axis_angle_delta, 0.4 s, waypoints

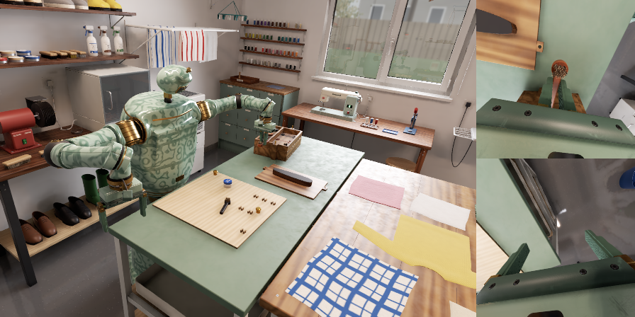R 432 -527 174, 1 0 -100, -21 -98 0, 110. L 385 426 132, 1 -2 -100, -100 3 -1, 13. Base. Camera 1112 -988 757, -48 77 -42, 83 56 7

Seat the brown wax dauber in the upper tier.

right position: 0.0 0.0 0.0
left position: 0.5 8.7 1.2; rotation: 0.01 0.02 1.00 31.9; gripper: 0.7
base: 0.0 0.0 0.0
